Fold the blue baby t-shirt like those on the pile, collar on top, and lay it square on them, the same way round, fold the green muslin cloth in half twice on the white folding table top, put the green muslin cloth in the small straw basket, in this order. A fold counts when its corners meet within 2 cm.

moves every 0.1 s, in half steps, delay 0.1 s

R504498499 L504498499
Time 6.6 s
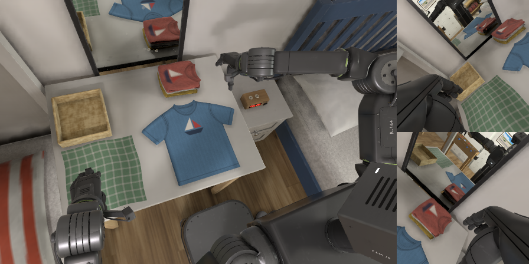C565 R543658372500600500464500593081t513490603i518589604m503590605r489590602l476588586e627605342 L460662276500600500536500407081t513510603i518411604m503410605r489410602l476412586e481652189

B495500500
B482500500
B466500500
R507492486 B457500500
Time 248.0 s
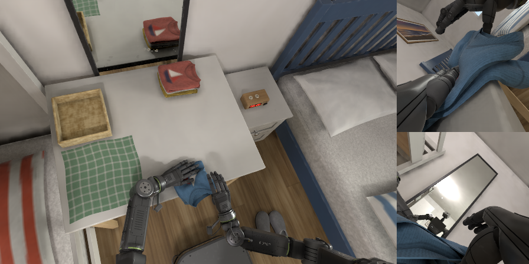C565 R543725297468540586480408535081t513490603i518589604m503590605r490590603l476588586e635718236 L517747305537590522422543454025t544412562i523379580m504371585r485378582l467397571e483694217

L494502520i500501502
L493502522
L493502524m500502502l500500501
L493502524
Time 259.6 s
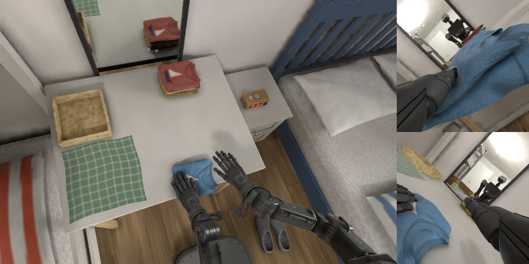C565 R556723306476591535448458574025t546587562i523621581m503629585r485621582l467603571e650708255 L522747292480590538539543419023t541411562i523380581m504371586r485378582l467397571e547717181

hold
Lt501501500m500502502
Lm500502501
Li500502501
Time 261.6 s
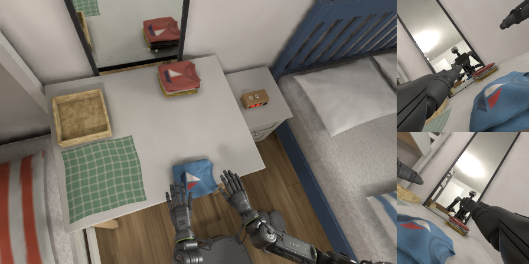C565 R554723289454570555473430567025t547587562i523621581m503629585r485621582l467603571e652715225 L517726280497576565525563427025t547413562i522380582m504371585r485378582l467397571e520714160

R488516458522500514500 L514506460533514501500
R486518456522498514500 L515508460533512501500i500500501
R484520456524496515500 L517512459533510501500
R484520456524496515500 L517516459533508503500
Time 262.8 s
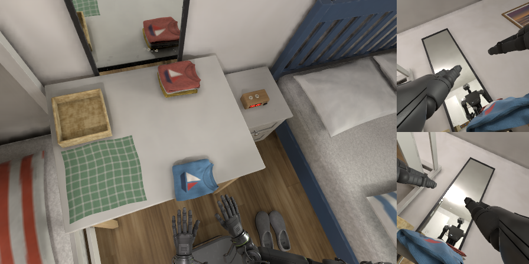C565 R549729273441541570487410542025t547587562i523621581m503629585r485621582l467603571e650716220 L523729265506542591514590458025t547413562i522380581m504371585r485378582l467397571e536709147

Li500500501
hold
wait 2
R500500502 L498500500
hold
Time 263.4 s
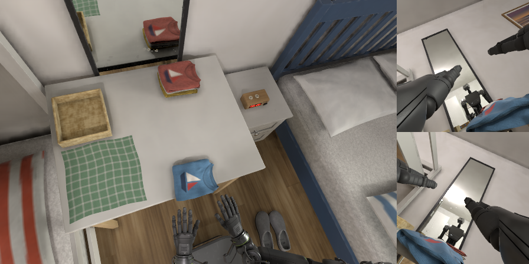C565 R549729274441541569487410542025t547587562i523621581m503629585r485621582l467603571e650716220 L523729265506542591514590458025t547413562i522380582m504371585r485378582l467397571e536709148

Li500500499
hold
R500500500
hold
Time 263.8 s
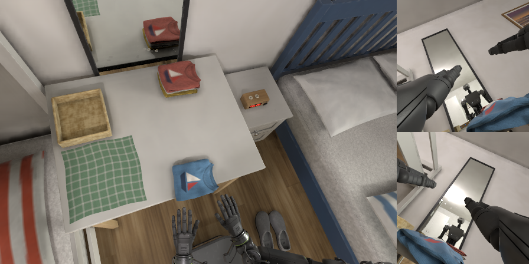C565 R549729274441541569487410542025t547587562i523621581m503629585r485621582l467603571e650716220 L523729265506542591514590458025t547413562i522380581m504371585r485378582l467397571e536709148

hold
Lt502501501i500501502
Lt515515509i500505506m500506505r500506506l500501502
Lt518540525i499518517m501516513r502542520l502518513
Lt501564537i498524519m502531518r505578503l509553512
L500500500t465577535i498524516m502530514r506578470l514567488
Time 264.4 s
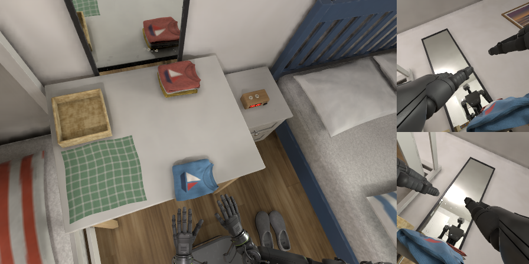C565 R549729274441541569487410542025t547587562i523621581m503629585r485621582l467603571e650716220 L523729265506542591514590458037t564435577i522389592m504381594r486402598l468407580e536709148

Lt451563519i499515508r504547458l512550466
Lt461539505i499509504m500511502
Lt483518497
Lt494507498r500500495l502500496
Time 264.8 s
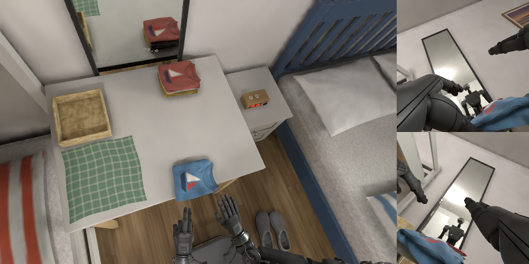C565 R549729274441541569487410542025t547587562i523621581m503629585r485621582l467603571e650716220 L523729265506542591514590458081t519506605i520411604m506408605r492466560l481467553e536709148

Rt503499501i500498502m500499501 Lt495503499r500500496l501500498
Rt516484510i499492509m501494506r500493507l500499502
Rt518460525i498481517m501482514r502461519l502482513
Rt500436537i498474519m502473517r504424504l509447512
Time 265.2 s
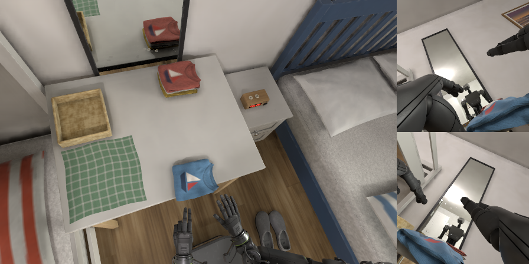C565 R549729274441541569487410542028t556580567i522616586m504626589r486617586l467602572e650716220 L523729265506542591514590458081t513511603i520411604m505410605r492466556l482467550e536709148

Rt464423534i498480513m501468513r506424471l514434487
Rt451438519i499485508m501477507r505451458l511451468
Rt464463505l509480467
Rt484482497r500498489
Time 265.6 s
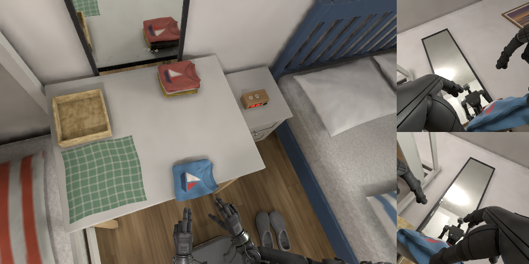C565 R549729274441541569487410542078t526501606i520592603m505592605r492534564l480534560e650716220 L523729265506542591514590458081t513510603i520411604m505410605r492466556l482467550e536709148

Rt491493498r500500495l501500495
R500502502r500500496l501500498 L502500502
R501508504 L503504505
R500514508r500500499 L505506513
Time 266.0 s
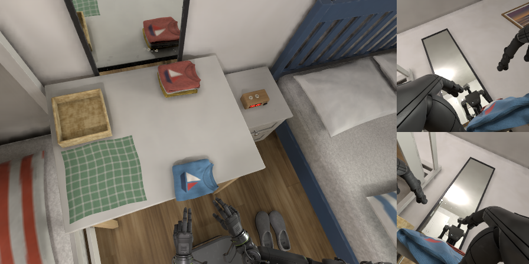C565 R549729274441541569487410542081t514490603i520589604m505590605r492534557l482533551e650716220 L523729265506542591514590458081t513510603i520411604m505410605r492466556l482467550e536709148

R499522513 L506510519
R498530519 L508512527
R497536525 L508516535
R495534534502500498500 L505516542
